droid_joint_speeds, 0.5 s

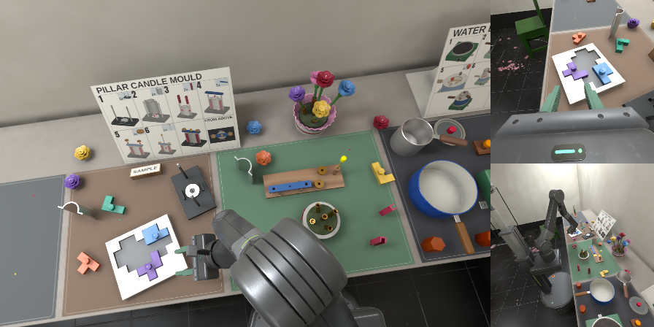R joints -34 44 104 96 41 41, 355 386 902, 1 80 -60, 100 -1 0, 46. Torso joints 478. Base. Camera 276 182 1775, 36 -1 -93, -14 -99 -4

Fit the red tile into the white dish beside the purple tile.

[0.54, -0.12, 0.58, 0.53, 0.04, -0.63, 0.58, 0.000, 0.000, 0.000, 0.000]
